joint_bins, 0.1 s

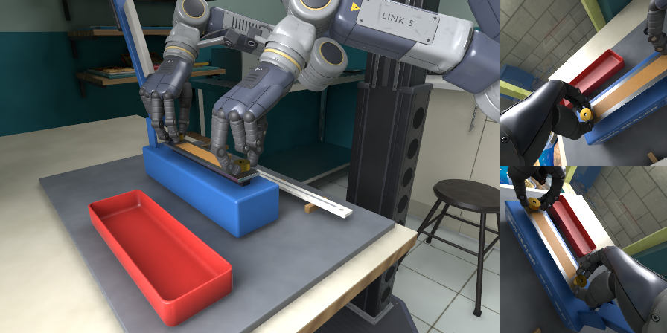R joints -59 40 75 99 -11 -84 -52, 504 -100 115, 0 -1 -100, 87 50 -1, 20, tips 16 28 124, 25 63 126, 6 63 126, -10 43 56, -22 41 51. L joints 40 41 -79 102 16 -79 45, 502 100 114, 0 -1 -100, -100 7 0, 20, tips 15 -28 124, 24 -64 126, 6 -62 125, -10 -43 56, -22 -42 51. Torso joints 715. Base. Camera 773 451 286, -59 -72 -38, -77 64 -1

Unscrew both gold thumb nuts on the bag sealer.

111 134 137 129 99 148 169 68 128 127 128 128 129 128 128 129 128 128 128 128 128 128 128 136 139 125 121 167 145 81 69 128 129 128 128 127 128 128 127 128 128 128 128 128 128 128 129 128 128 128
